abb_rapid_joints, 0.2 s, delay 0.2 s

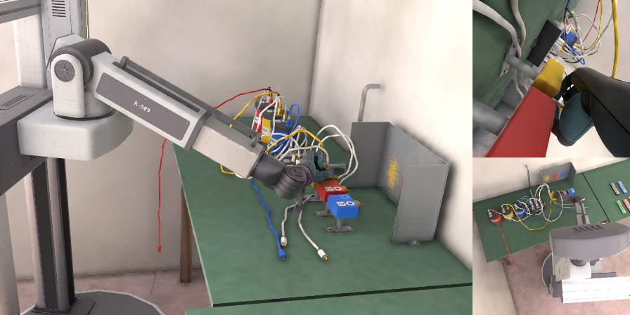R joints 6 66 144 93 -72 160, 735 136 905, 87 48 -11, -48 87 1, 0, tips 14 42 101, 18 62 105, 7 33 70, -8 29 64, -17 31 57. Torso joints 693. Base. Camera 610 -1323 1518, -10 92 -38, 99 13 5
MoveAbsJ [5.8,66.1,144.2,93.0,-71.6,160.5], vmax, fine, tool0;
g_MoveTo 0.0;
Set_thumb [13.8,41.9,100.7];
Set_index [18.2,62.2,104.7];
Set_middle [6.8,32.6,69.8];
Set_ring [-7.6,29.2,64.5];
Set_little [-16.9,31.0,57.2];
Set_torso [693.2];
Set_base [0.0,0.0,0.0];

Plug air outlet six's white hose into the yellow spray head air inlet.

MoveAbsJ [5.9,65.9,145.0,92.9,-71.6,159.8], vmax, fine, tool0;
g_MoveTo 0.1;
Set_thumb [21.8,63.9,82.7];
Set_index [26.2,32.2,77.7];
Set_middle [6.7,32.3,70.0];
Set_ring [-8.0,29.4,63.1];
Set_little [-16.9,31.0,56.2];
